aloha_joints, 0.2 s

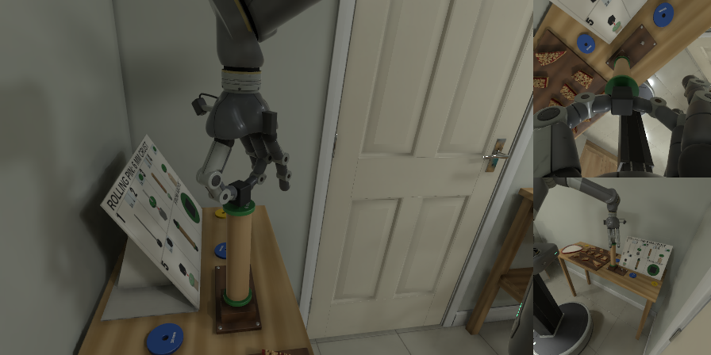R joints -72 42 -69 97 17 84 50, 559 228 284, 0 0 -100, 15 -99 0, 24, tips 0 -25 157, 30 98 176, 0 22 159, -30 95 175. Torso joints 855. Camera 192 526 526, 65 -64 -41, -68 -73 5
[-1.262, 0.730, -1.205, 1.689, 0.291, 1.472, 0.881, 0.15, 0.000, -0.025, 0.157, 0.030, 0.098, 0.176, 0.000, 0.022, 0.159, -0.030, 0.095, 0.175, 0.855]

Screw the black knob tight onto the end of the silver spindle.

[-1.305, 0.825, -1.323, 1.689, 0.369, 1.561, 1.233, 0.06, 0.000, -0.013, 0.152, 0.030, 0.098, 0.175, 0.000, 0.002, 0.150, -0.030, 0.095, 0.175, 0.856]
